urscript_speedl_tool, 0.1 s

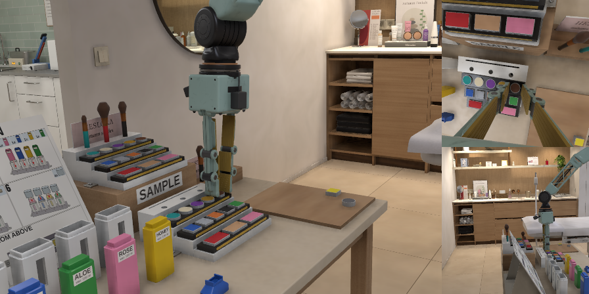R -23 371 1139, -6 99 -8, 58 10 81, 36. Camera 455, -1 25 97, 100 5 0

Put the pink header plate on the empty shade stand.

speedl(in_tool([0.000, -0.001, 0.000, 0.00, 0.00, 0.00]), a=5)
rq_move(193)
